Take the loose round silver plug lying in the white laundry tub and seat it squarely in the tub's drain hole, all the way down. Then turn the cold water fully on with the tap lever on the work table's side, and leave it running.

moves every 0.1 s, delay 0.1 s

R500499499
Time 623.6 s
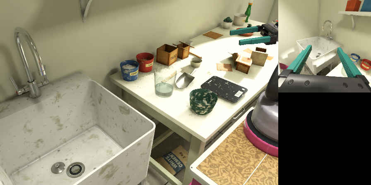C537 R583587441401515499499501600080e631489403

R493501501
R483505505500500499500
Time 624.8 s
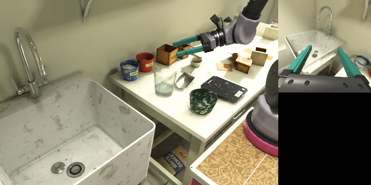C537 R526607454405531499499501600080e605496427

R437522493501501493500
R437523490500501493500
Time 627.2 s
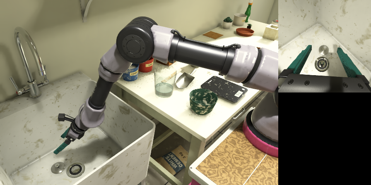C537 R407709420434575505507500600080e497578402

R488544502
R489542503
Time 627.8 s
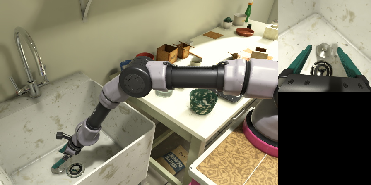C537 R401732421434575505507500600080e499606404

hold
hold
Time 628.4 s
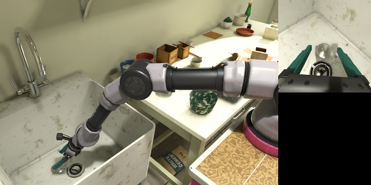C537 R401732421433574505508500600080e499606404

hold
R501500499500500500476
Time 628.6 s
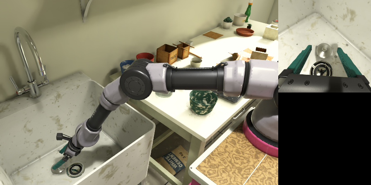C537 R401732421433574505508500600080e499606404

R499505499
R496512500500500500460
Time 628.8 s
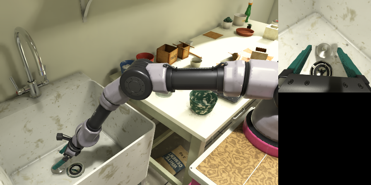C537 R400733421433575505507500600074e499607404

R493519500500500500460
R492521499
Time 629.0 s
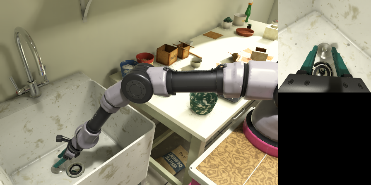C537 R399737421434575505508500600034e501614405

R493519499
R495513501
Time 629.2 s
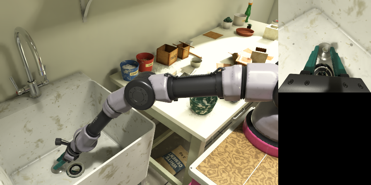C537 R397742421434575505507500600034e504622405

R498506502
hold
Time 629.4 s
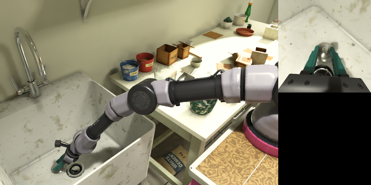C537 R397744421434575505508500600034e506626406

hold
R500498499500500501466
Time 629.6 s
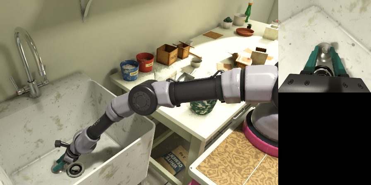C537 R397744421434575505508500600034e506626406

hold
hold
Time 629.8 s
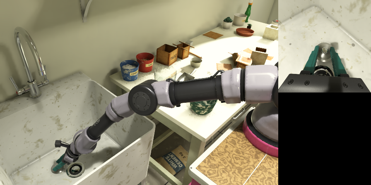C537 R396744421433574505508500600034e506626406

R501499500
hold
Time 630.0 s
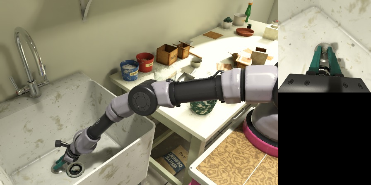C537 R396743421433574505508500600019e506626406

hold
hold
hold
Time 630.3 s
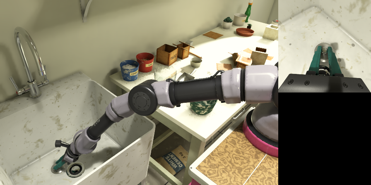C537 R396743421433574505508500600019e506626406

R501492499
R502484500
R506475504
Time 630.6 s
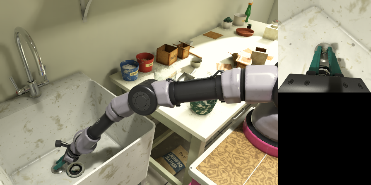C537 R397742421433574505508500600019e504622406

R514474509500501499500
R524480516
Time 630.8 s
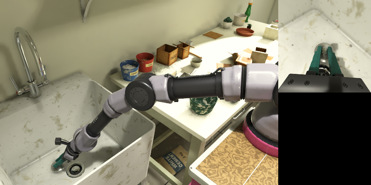C537 R398737422433574505508500600019e501612406

R532490521500501500500e498471511
R533498522500501500500e502482514
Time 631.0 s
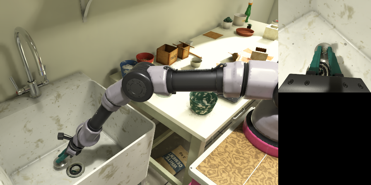C537 R404734426433574506509500600019e500605408

R529500519e504489513
R521500514e503493511
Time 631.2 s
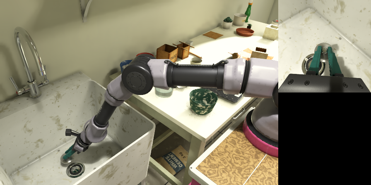C537 R411734431433574506509500600019e501603411

R515500510e503496508
R508499505e502498504
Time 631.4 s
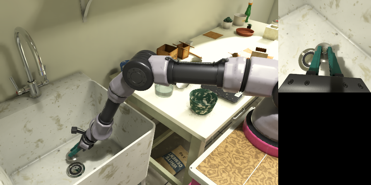C537 R415734434434574506509500600019e502602412

R503499501e500499501
Re500500499
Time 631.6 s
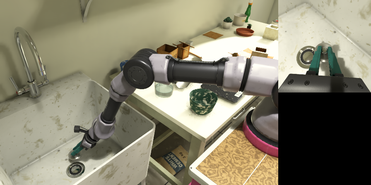C537 R416734434434574506509500600019e502601413

hold
hold
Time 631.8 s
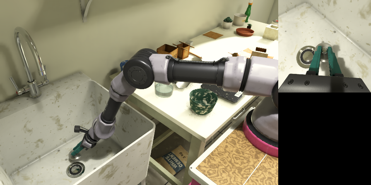C537 R416734434434575506509500600019e502602413

hold
R500498499
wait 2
R500498499
hold
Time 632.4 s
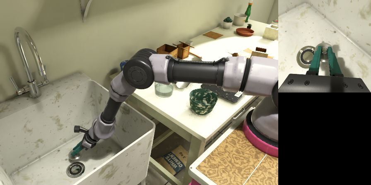C537 R416734434434575506509500600019e502602412

hold
R502499492
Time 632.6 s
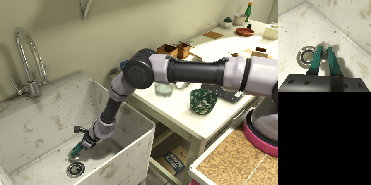C537 R416734434434575506509500600019e502602412

R503501484
R504502475
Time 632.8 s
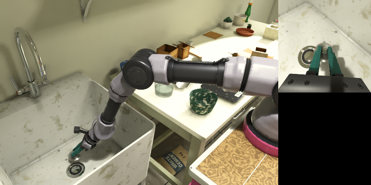C537 R416734431434574506509500600019e500601409

R506504471
R505509473
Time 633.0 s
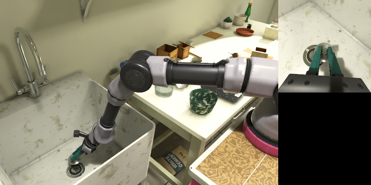C537 R417735425433574506509500600019e498600404

R504514479
R503515487
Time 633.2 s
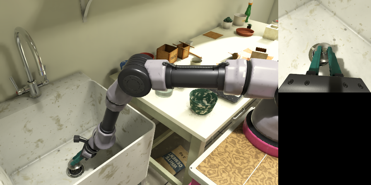C537 R418739420434575506509500600019e497603400

R501513493
R501510498
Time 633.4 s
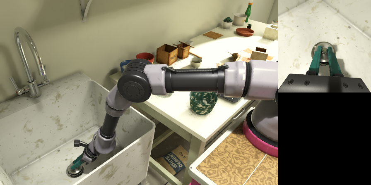C537 R418742419434575506509500600019e497606398

R501507499500500500525
R501503500
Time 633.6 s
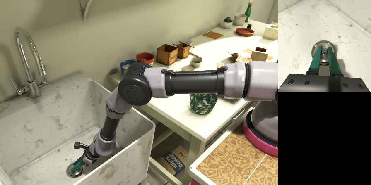C537 R418744419433574506509500600019e498608398

hold
hold
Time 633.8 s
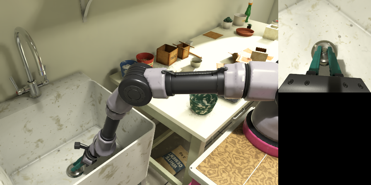C537 R418744419433574506509500600021e498608398

hold
hold
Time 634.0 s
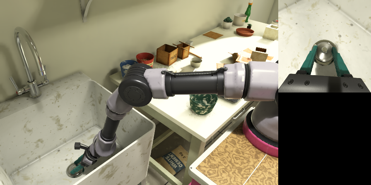C537 R418744419434575506509500600044e498608398

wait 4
R501499501
hold
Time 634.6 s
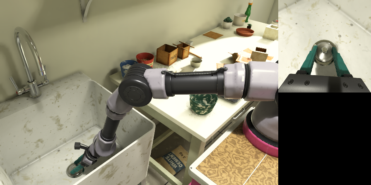C537 R418744419434575506509500600044e498608399

hold
hold
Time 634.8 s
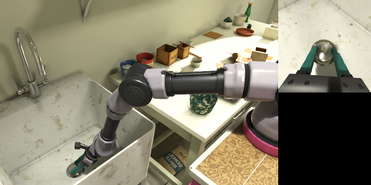C537 R418744419434575506509500600044e498608399

R503488499e498487500
R506476499e496474500
R505461502501500501500e495460502
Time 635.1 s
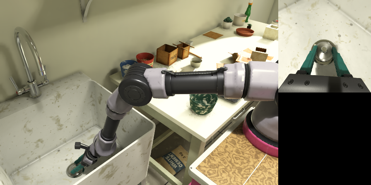C537 R419741419434575506509500600044e497603399

R502451507501500502497e497453505
R493442514500500504500
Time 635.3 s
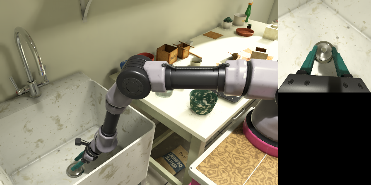C537 R420733420433574507509500600044e496593399

R485439519500500506500
R480438522501500509500
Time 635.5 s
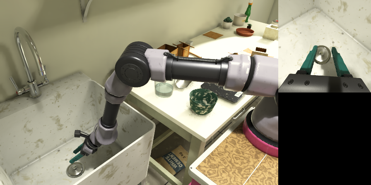C537 R418720423430571507510500600043e497583402

R479437522501500512469
R480436523501499513500
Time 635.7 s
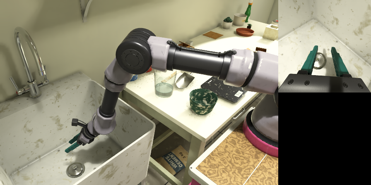C537 R414707428425566507510500600026e498575404

R479436522501499513488
R480437522501500513500
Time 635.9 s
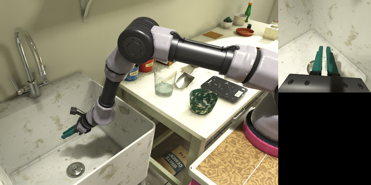C537 R409694433419559507509500600000e501568407

R480437522501500513500
R482438525501500511500
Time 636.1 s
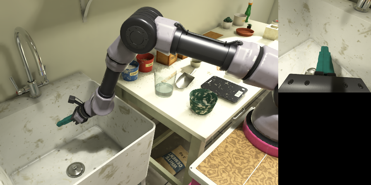C537 R405680438414551508509500600000e503563410

R483439528501500510500
R485441532500500507500
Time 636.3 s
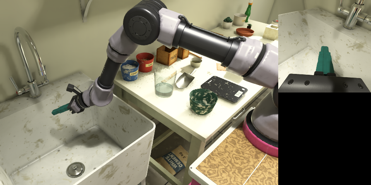C537 R401667443411544508509500600000e506557412

R488445536500499504500
R493450543
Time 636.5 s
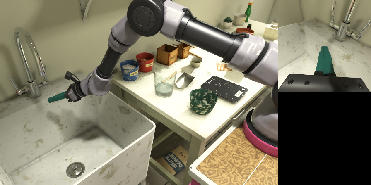C537 R398655451409540508509500600000e509553417

R498457548
R504469550
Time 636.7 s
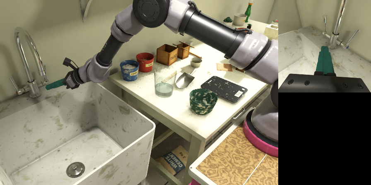C537 R397645460408540508509500600000e514550422

R507480549
R506488546
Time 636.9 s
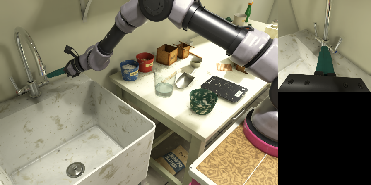C537 R397640471409540508508500600000e517550428

R503492541
R495498528
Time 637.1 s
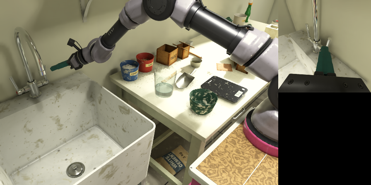C537 R399638481409540508508500600000e519553432

R488502515
R489502504
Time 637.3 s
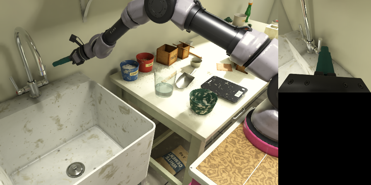C537 R397638486409540507508500600000e518558434

hold
hold
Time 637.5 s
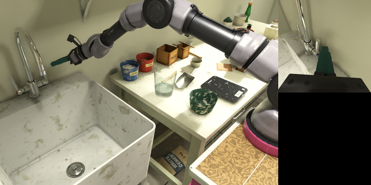C537 R395639487409540508508500600000e518560434

R501498499
R499499499
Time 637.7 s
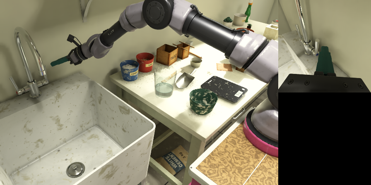C537 R395639487409540508508500600000e518559434

R494502499
R487505498500501500500
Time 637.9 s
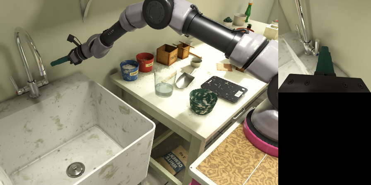C537 R395639487408540508508500600000e517561434

R480508498
R476509499
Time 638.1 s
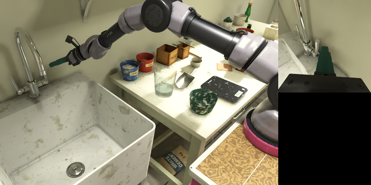C537 R391640487409540508509500600000e515566433

R478508500
R483505498
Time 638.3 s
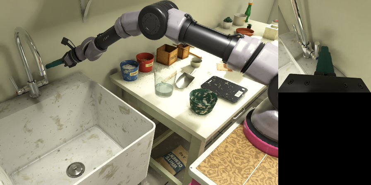C537 R386643487409540508509500600000e513573432

R490503495
R497500491
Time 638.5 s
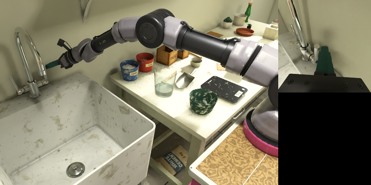C537 R383644487409540508509500600000e512576431

R504499487
R508499484500498500500
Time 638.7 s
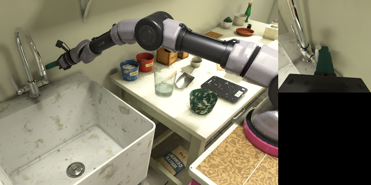C537 R383645486409540509509500600000e512574431

R511502480500494500500
R513504476500491500500
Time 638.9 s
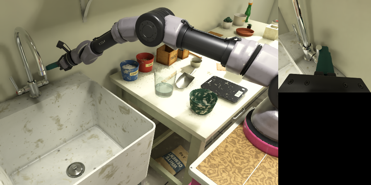C537 R384645483408540507508500600000e513571431

R512507473500493499500
R510509471499496499500
